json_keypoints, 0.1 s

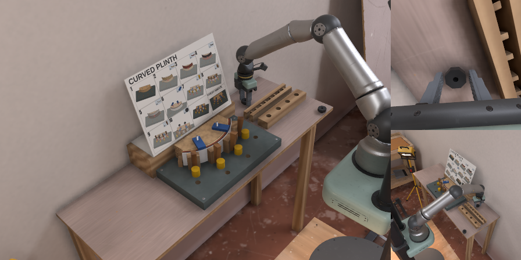R 652 -28 870, 0 0 -100, -95 33 0, 43. Base. Camera -337 1166 1958, 58 -52 -63, -71 -70 -7
{"arm": {"points": [652.0, -28.4, 990.2, 681.8, -38.6, 870.3, 622.5, -18.1, 870.2]}, "base": [0.0, 0.0, 0.000]}

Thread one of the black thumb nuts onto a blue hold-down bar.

{"arm": {"points": [652.3, -28.1, 988.6, 682.2, -38.3, 868.7, 622.8, -17.8, 868.5]}, "base": [0.0, 0.2, 0.000]}
